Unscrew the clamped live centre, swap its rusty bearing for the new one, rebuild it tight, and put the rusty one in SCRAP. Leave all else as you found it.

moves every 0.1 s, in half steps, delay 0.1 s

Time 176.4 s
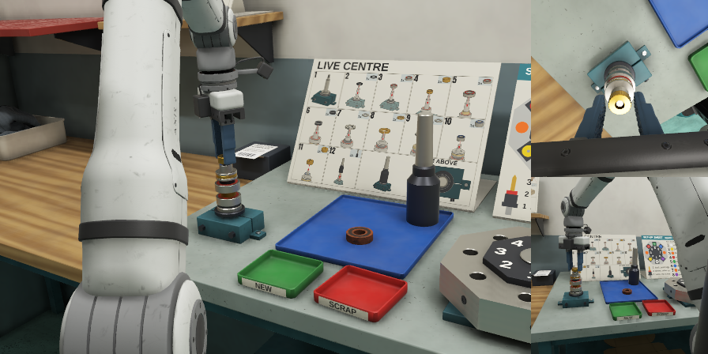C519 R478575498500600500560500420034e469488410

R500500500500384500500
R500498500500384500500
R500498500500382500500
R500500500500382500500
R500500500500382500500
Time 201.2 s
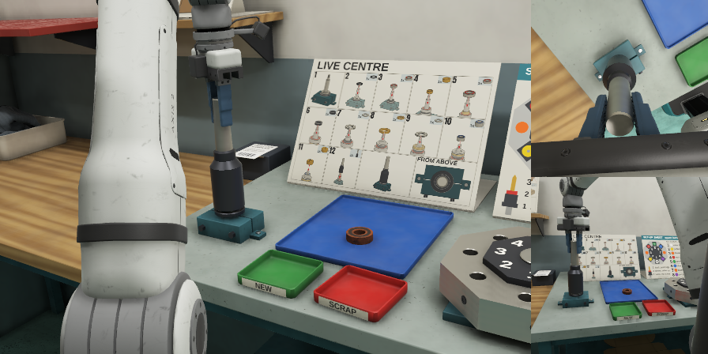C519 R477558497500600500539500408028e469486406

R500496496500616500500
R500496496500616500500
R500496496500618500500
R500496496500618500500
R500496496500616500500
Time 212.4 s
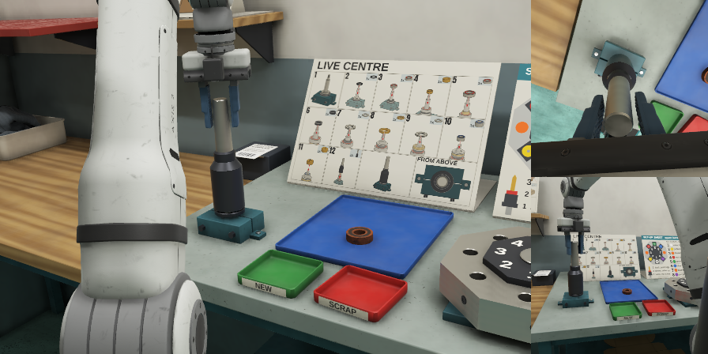C519 R478559497500600500599500511036e469486406

R500500500500382498500
R500500500500384500500
R500500500500384500500
R500500500500382500500
R500498500500382500500
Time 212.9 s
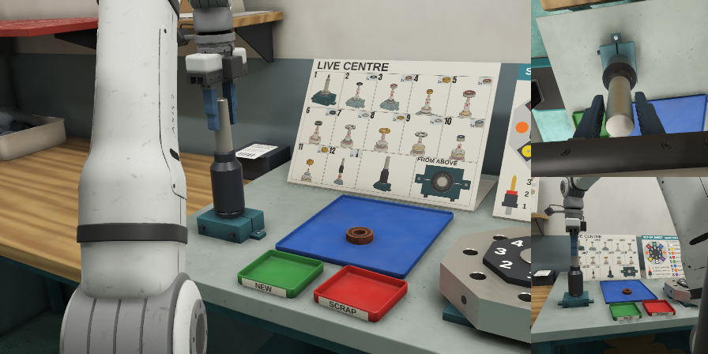C519 R478559497500600500550500587036e469486406

R500498500500382500500
R500500500500382500500
R500500500500382500500
R500500498500382500500
R500500500500408500500
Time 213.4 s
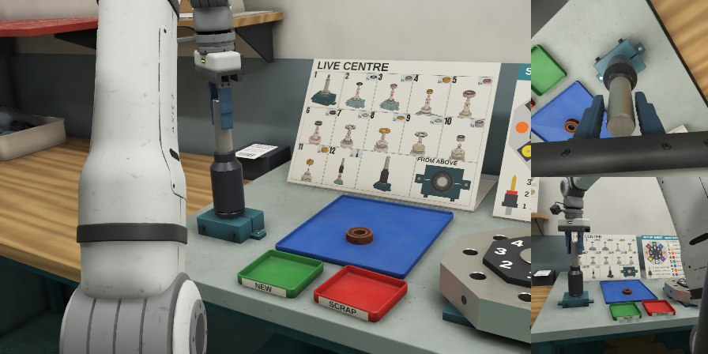C519 R478559497500600500449500586036e469486406

R500500500500452500500
hold
hold
R500498500500502500464
hold
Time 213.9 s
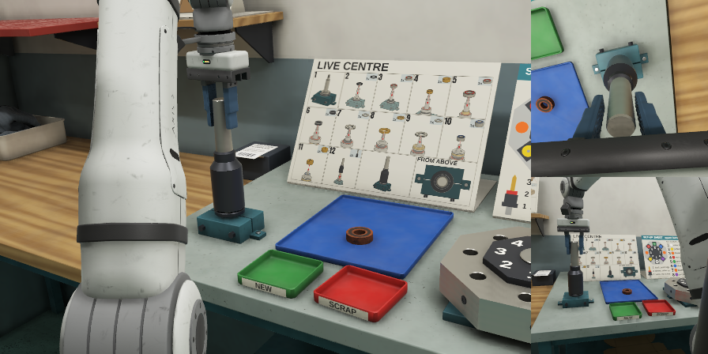C519 R478559497500600500425500566036e469486406

hold
hold
hold
hold
R502500498500524500500
R502500498500570500500
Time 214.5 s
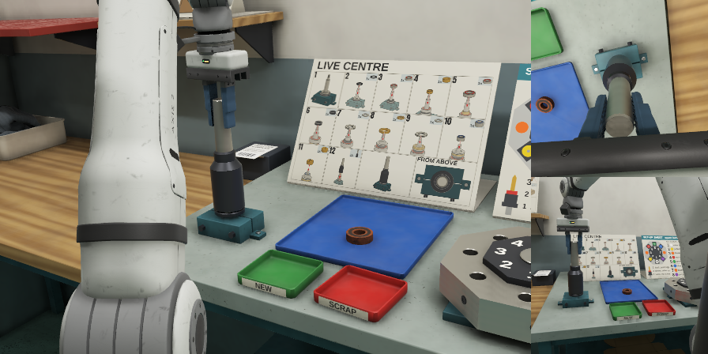C519 R477559497500600500426500567028e469486406

R502500498500604500500
R502500498500616500500
R502500498500618500500
R502500498500620500500
R502500498500620500500
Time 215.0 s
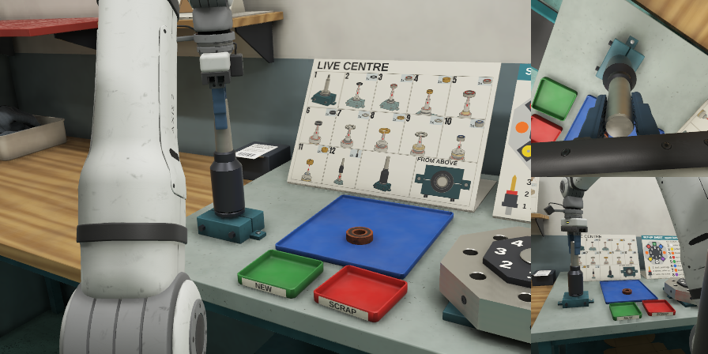C519 R477559497500600500519500598028e469486406

R502500498500620500500
R502500498500618500500
R502500498500618500500
R502500498500620500500
R502500496500620500500
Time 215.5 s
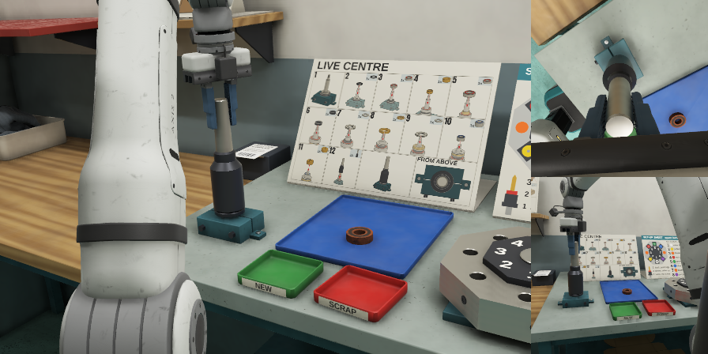C519 R477559497500600500590500543028e469486406

R502500496500618500500
R502500496500618500500
R502500496500620500500
R500500496500620500500
R500500496500620500500
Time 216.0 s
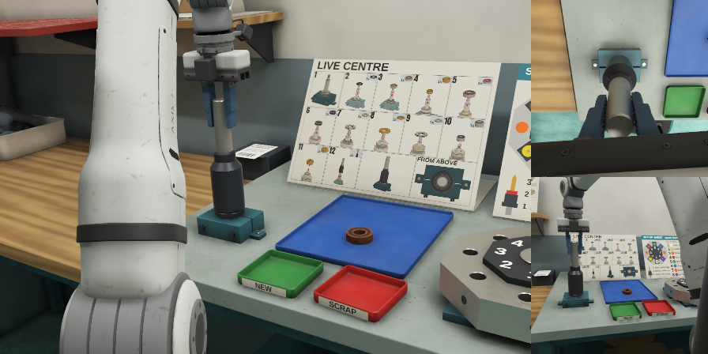C519 R477559497500600500582500443028e469486406

R500500498500618502500
R500500498500618502500
R500500498500620502500
R500500498500620502500
R500500498500618500500
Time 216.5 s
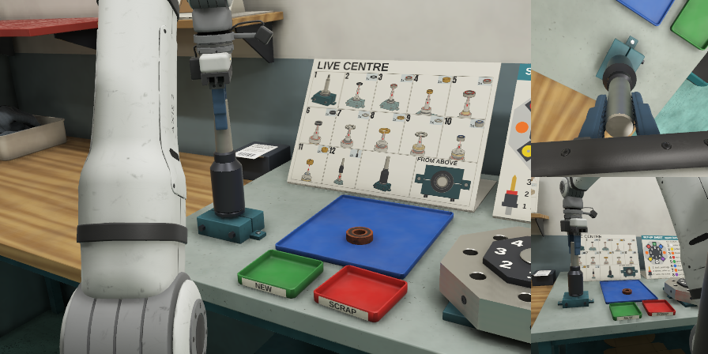C519 R477559497500600500481500402028e469486406

R500500498500618500500
R500500498500618500500
R500500498500618500500
R500500498500618500500
R500500498500592500500
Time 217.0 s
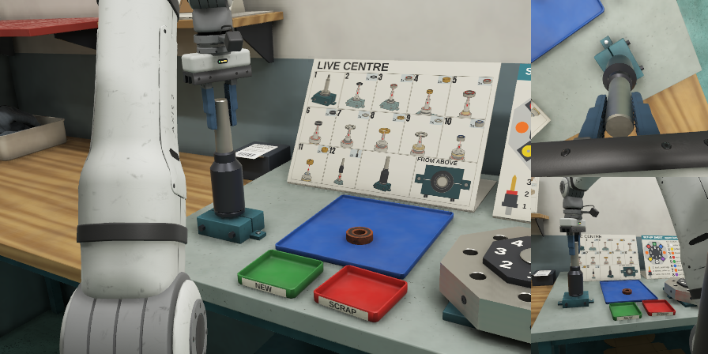C519 R477559497500600500409500458028e469486406

R500500498500548500500
hold
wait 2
R500500498500500500510
R500500498500500500508
hold
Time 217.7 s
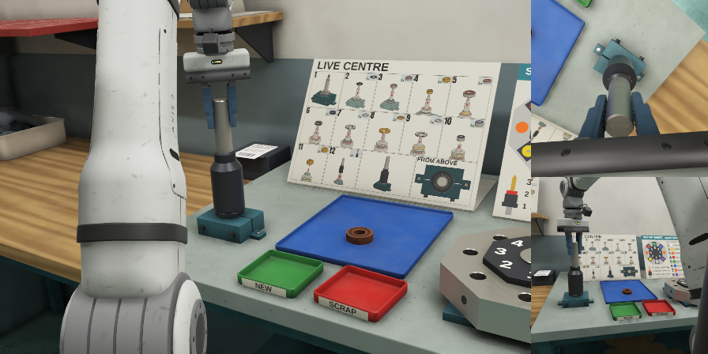C519 R477559497500600500401500489028e469486406

hold
hold
hold
R500500500500474500500
R500500500500430500500
R500500500500398500500
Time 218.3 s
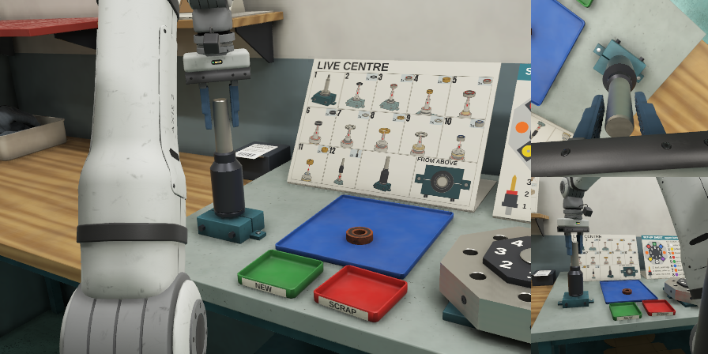C519 R477559497500600500401500483036e469486406

R500500500500386500500
R500498500500384500500
R500498500500384500500
R500500498500384500500
R500500498500384500500
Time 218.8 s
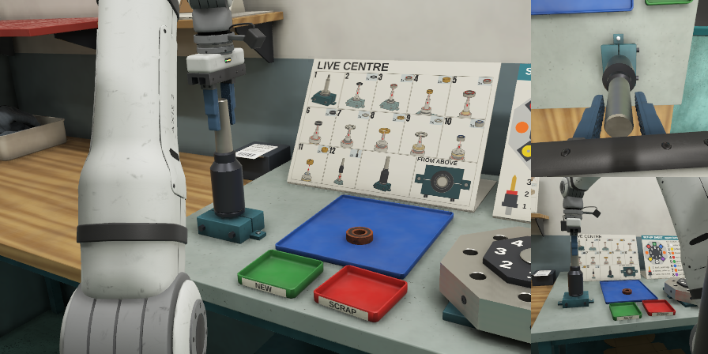C519 R477559497500600500459500409036e469486406

R500500500500384500500
R500500500500384500500
R500500500500384500500
R500500500500384500500
R500498500500384500500
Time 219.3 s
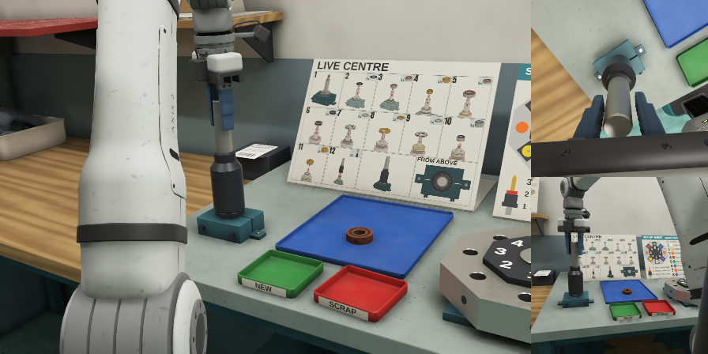C519 R477559497500600500565500424036e469486406

R500500500500384500500
R500500500500384500500
R500500500500384498500
R500500500500384498500
R500500498500384500500
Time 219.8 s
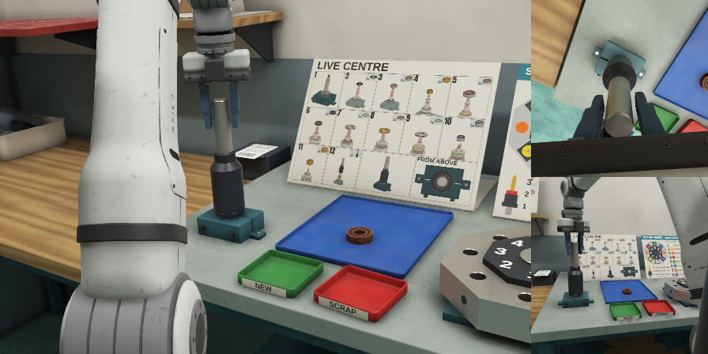C519 R478559497500600500600500507036e469486406

R500500498500384500500
R500498500500384500500
R500498500500382500500
R500500500500384500500
R500500500500384500500
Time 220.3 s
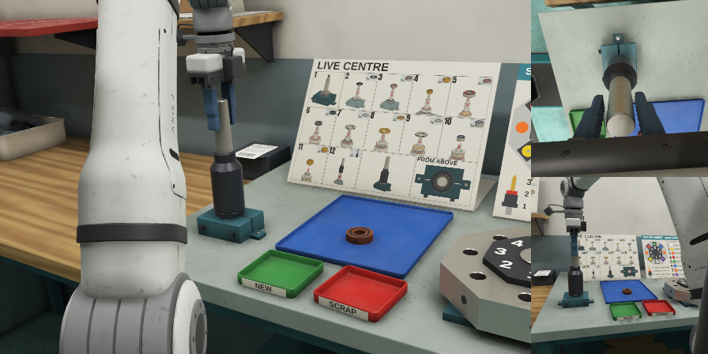C519 R477559497500600500544500590036e469486406

R500500500500384498500
R500500500500384498500
R500500500500384500500
R500498500500384500500
R500500500500384500500
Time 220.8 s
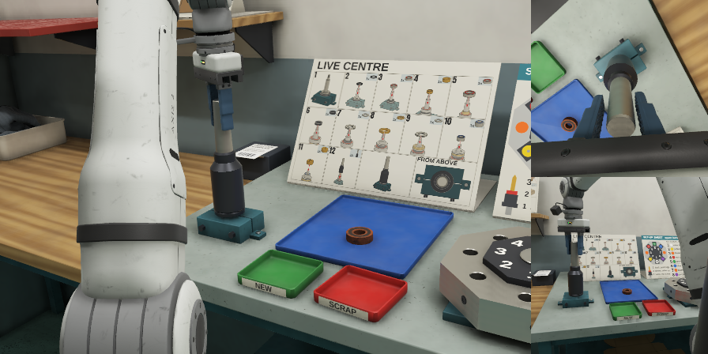C519 R477559497500600500437500578036e469486406

R500500500500408500500
R500500500500452500500
hold
hold
R500500500500500500464
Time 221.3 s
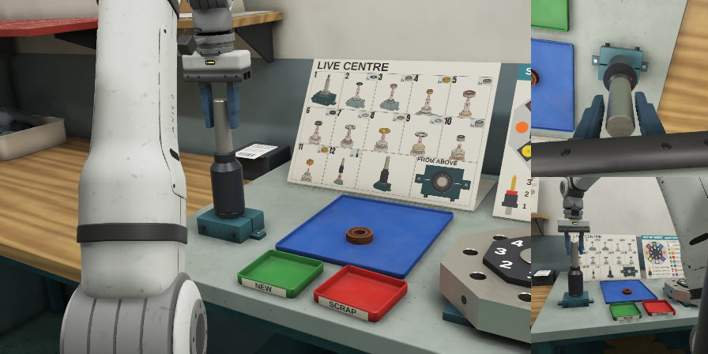C519 R478560497500600500407500536036e469486406

hold
hold
R500498498
hold
hold
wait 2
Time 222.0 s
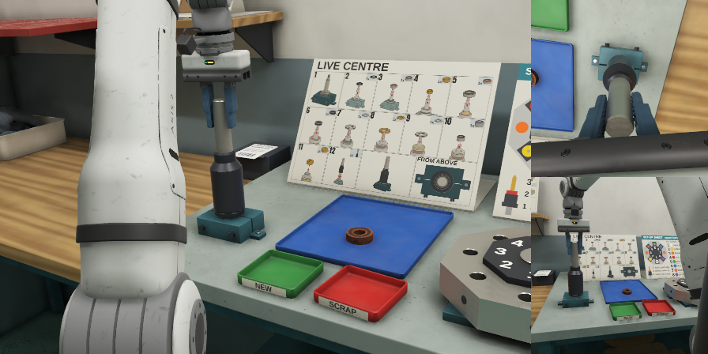C519 R477559497500600500407500536028e469486406

R502500500500524500500
R502500500500568500500
R502500500500600500500
R502500500500612500500
R502500498500614500500
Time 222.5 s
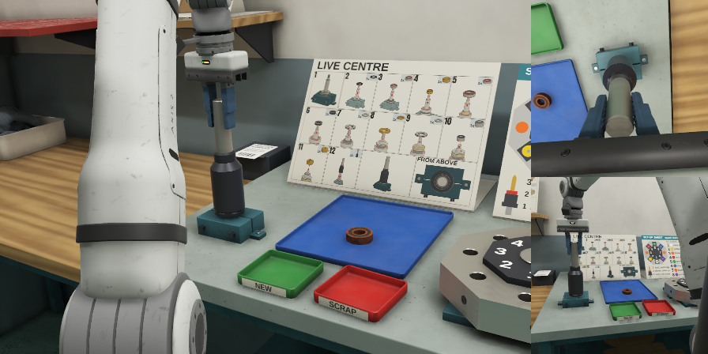C519 R477559497500600500435500576028e469486406

R502500498500614500500
R502500498500614500500
R504500498500614500500
R504500498502614500500
R504500498502614500500
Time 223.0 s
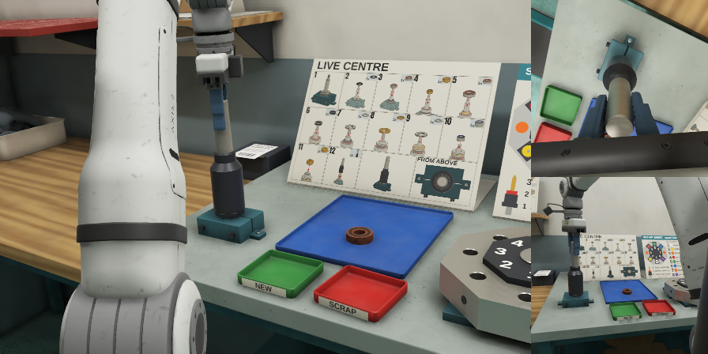C519 R477559497500600500529500596028e469486406

R504500496500614500500
R502500496500614500500
R502500496500614500500
R502500496500614500500
R502500496500614500500
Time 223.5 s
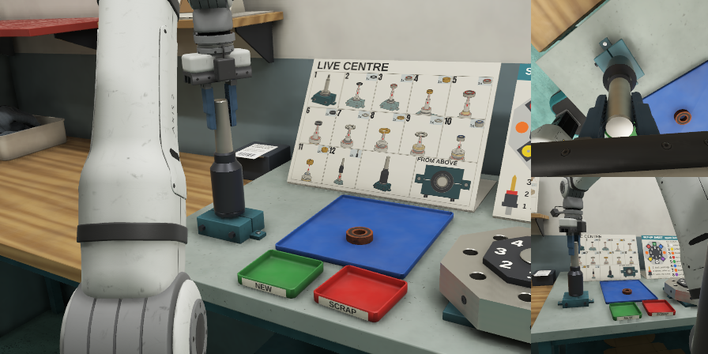C519 R477560498500600500596500527028e469486406

R502500496498614500500
R502500496498614500500
R500500496498614500500
R500500496498614500500
R500500496500614500500
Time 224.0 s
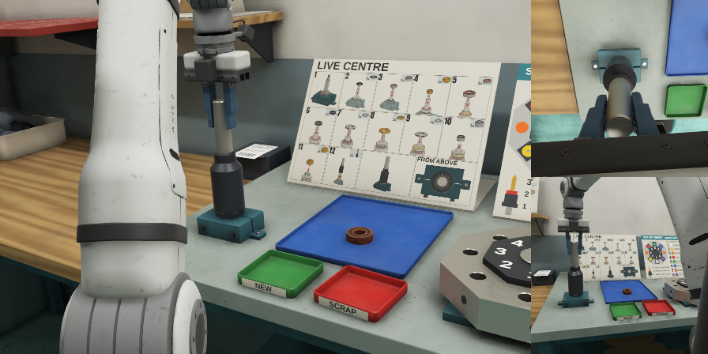C519 R478560498500600500581500441028e469486406

R500500496500614500500
R500500496500614502500
R500500496500604502500
R500500498500584500500
R500500498498570500500
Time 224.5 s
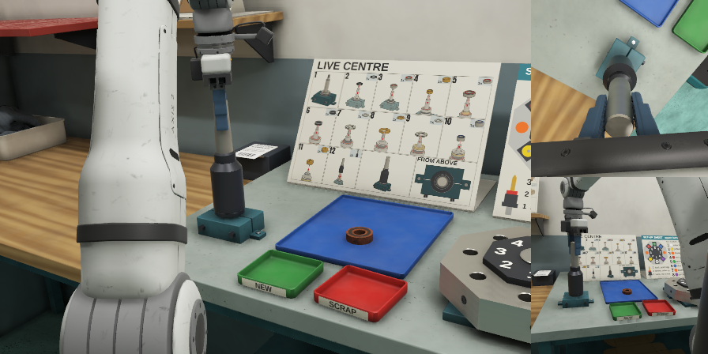C519 R478560497500600501491501400029e469486406

R500500498498566500500
R500500498500564500500
R500502498500562500500
R500502498500552500500
R500502498500530500500
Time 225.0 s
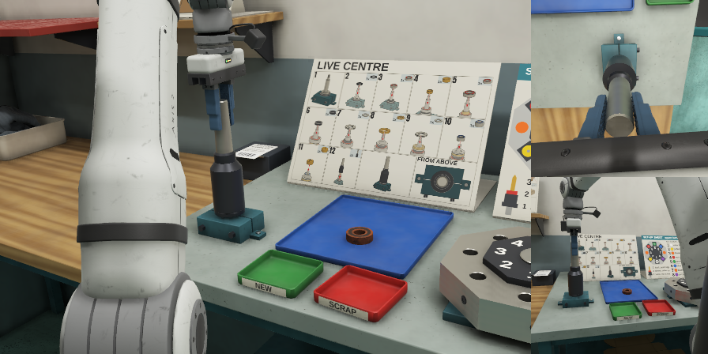C519 R477560497500600500446500416029e469486406

hold
hold
R500502498500502500514
hold
hold
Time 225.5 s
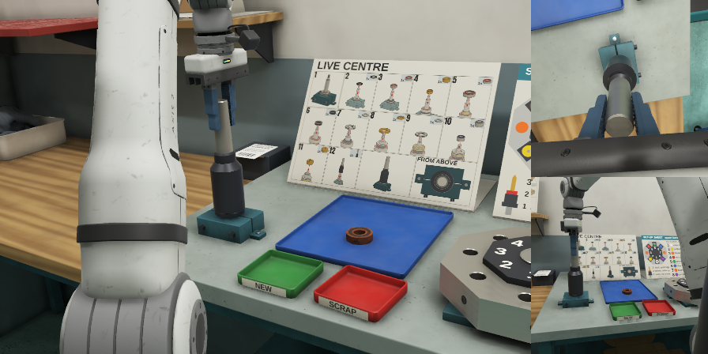C519 R478560497500600500436500423028e469486406

hold
R500494500500500500500
R500476500500494500500
R500452500500486500516
R502430500500478500500
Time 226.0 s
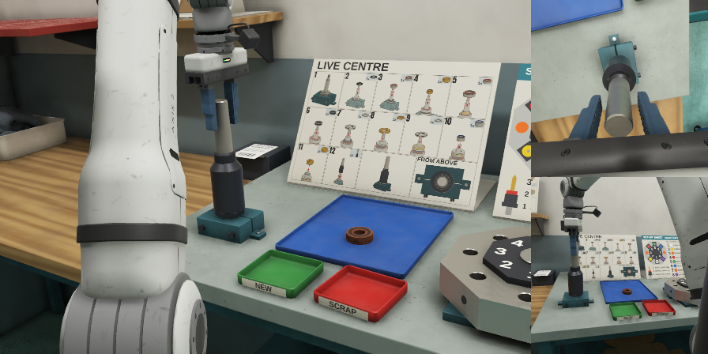C519 R478557497500600500438500422047e469485405

R512424497500472500500
R547448485500468500500
R581482473500468500500
R596522469500468500500
R591550471500468500500
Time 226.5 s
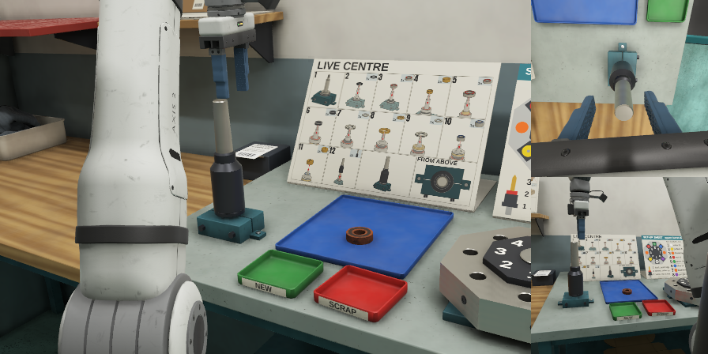C519 R489545493500600500460500408058e473484402

R581572473498468500500
R573582474500470498500
R569590476500470498500
R567590476500470500500
R567590478500470500500
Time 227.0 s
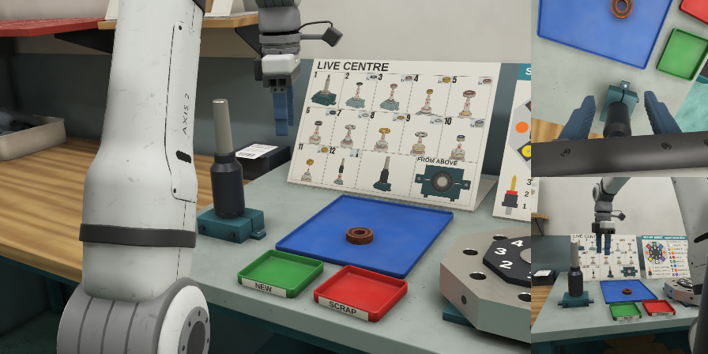C519 R507563487500600500484500401058e478484401

R567588478500470500500
R565588476500470498500
R565588476500470498500
R565586476500472498500
R561580479500474500500
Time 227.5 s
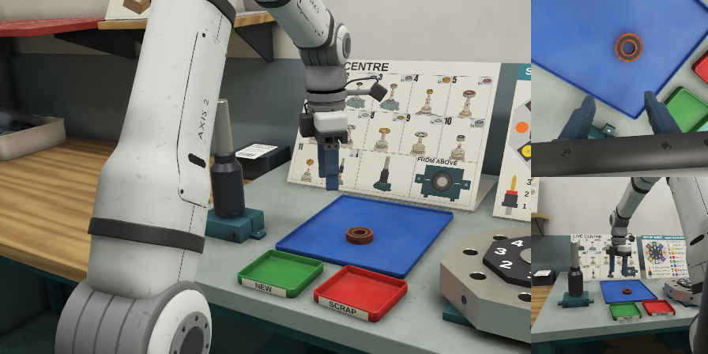C519 R526588481500600500514500401058e489490408

R549564483500478500500
R533544490500484500500
R516522495
hold
hold
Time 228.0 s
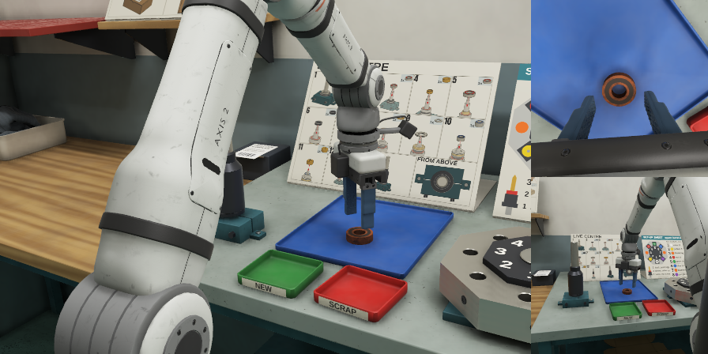C519 R535601478499600500528500404058e495493411

hold
hold
R500516500
R500534500
R502540500
R500530500
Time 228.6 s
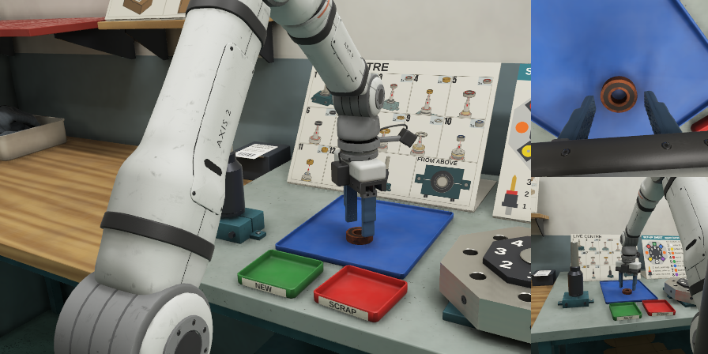C519 R535605478500600500528500404058e495495412

R500516498
R500506500
hold
R500498500500500500460
R500498500500500500460
R500500500500500500460
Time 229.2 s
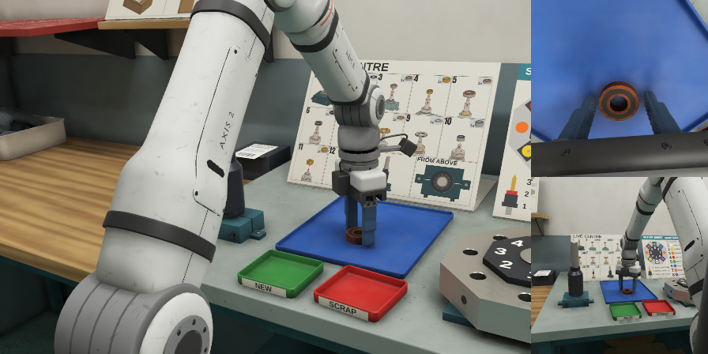C519 R536608478500600500528500404058e497496414

hold
R498500500500500500460
R498500500500500500490
R500500500500500500490
R500500500500500500490
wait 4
R500476498
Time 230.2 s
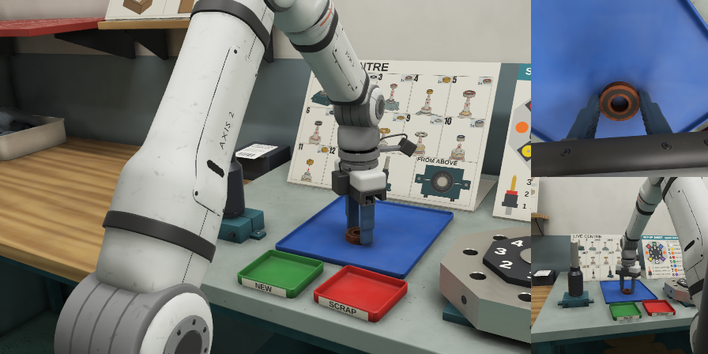C519 R535608478500600500527500404046e496496414

R500452492
R496442462
R490452426
R484466401
R482478389
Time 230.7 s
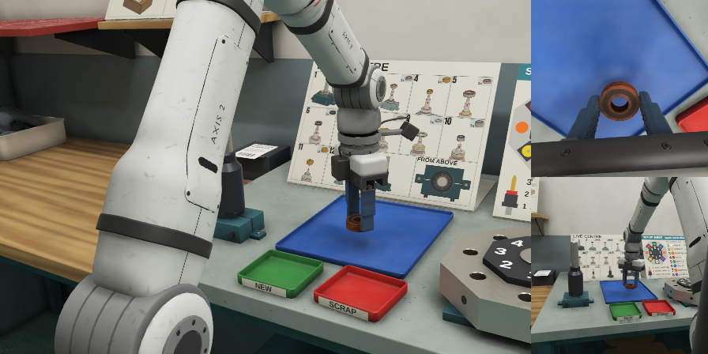C519 R535599471500600500527500404046e493490405

R481488383
R481490383
R481492385
R482496395
R488514427
